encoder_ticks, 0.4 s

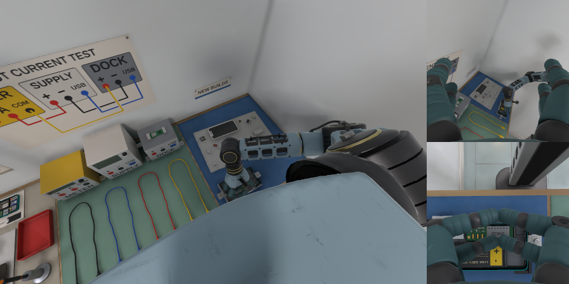R joints 17 52 -65 114 62 -90 -33, 187 -195 51, -50 0 -87, 0 100 0, 0, tips 19 -6 109, 19 7 109, -19 7 108, -19 -7 108. L joints 42 52 18 93 -51 94 -99, 427 312 651, 25 -96 -7, -88 -26 40, 112, tips 19 66 131, 19 -66 131, -19 -66 131, -19 66 131. Torso joints 898. Base. Head -28 60. Camera 112 -31 719, 44 -24 -87, -48 -88 0
2238,2638,1307,3351,2755,1020,1670,0,19,-6,109,19,7,109,-19,7,108,-19,-7,108,2530,2640,2253,3109,1468,3117,923,112,19,66,131,19,-66,131,-19,-66,131,-19,66,131,898,0,0,2048,1724,2732

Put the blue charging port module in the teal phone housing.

2245,2641,1313,3360,2767,1006,1673,0,19,-4,108,19,6,108,-19,6,108,-19,-5,108,2529,2639,2253,3109,1468,3117,922,112,19,66,131,19,-66,131,-19,-66,131,-19,66,131,898,0,0,2048,1724,2732
